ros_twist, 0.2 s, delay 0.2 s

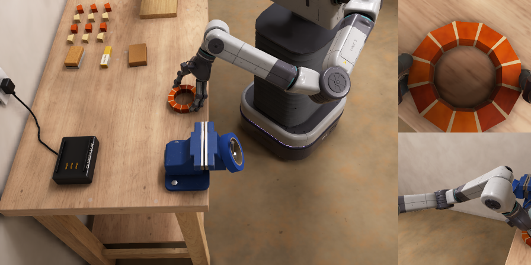R 460 -165 330, 23 97 -7, 96 -24 -12, 126, tips 0 -75 146, 12 74 147, -12 74 147. L 721 12 23, 58 -11 -81, -18 -98 0, 100, tips 0 60 146, 12 -57 147, -12 -58 147. Camera 1191 672 978, -34 -45 -82, -71 70 -8

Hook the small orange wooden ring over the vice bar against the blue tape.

right_twist: {linear: {x: 0.000, y: 0.000, z: 0.000}, angular: {x: 0.00, y: 0.00, z: 0.00}}
right_gripper: {position: 0.126}
right_thumb: {thumb_x: 0.000, thumb_y: 0.000, thumb_z: 0.000}
right_index: {index_x: 0.000, index_y: 0.000, index_z: 0.000}
right_middle: {middle_x: 0.000, middle_y: 0.000, middle_z: 0.000}
left_twist: {linear: {x: -0.016, y: 0.063, z: 0.124}, angular: {x: -0.06, y: -0.06, z: 0.00}}
left_gripper: {position: 0.085}
left_thumb: {thumb_x: 0.000, thumb_y: 0.000, thumb_z: 0.000}
left_index: {index_x: 0.000, index_y: 0.000, index_z: 0.000}
left_middle: {middle_x: 0.000, middle_y: 0.000, middle_z: 0.000}
